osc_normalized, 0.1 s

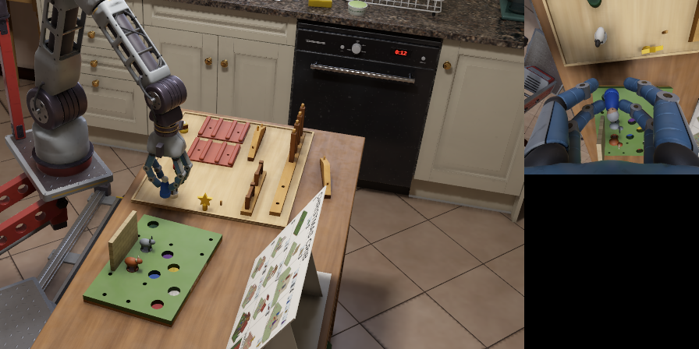R 426 -405 124, 0 1 -100, 64 -76 0, 35, tips 18 -26 147, 18 25 146, -18 18 146, -18 -17 145. Base. Camera -266 -1791 1253, 47 66 -58, 83 -55 5

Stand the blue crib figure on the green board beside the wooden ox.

[-0.067, -0.128, 0.000, -0.012, -0.005, -0.270, 0.44, 0.000, 0.000, 0.000, 0.000, 0.000, 0.000, 0.000, 0.000, 0.000, 0.000, 0.000, 0.000, 0.000, 0.000, 0.000]
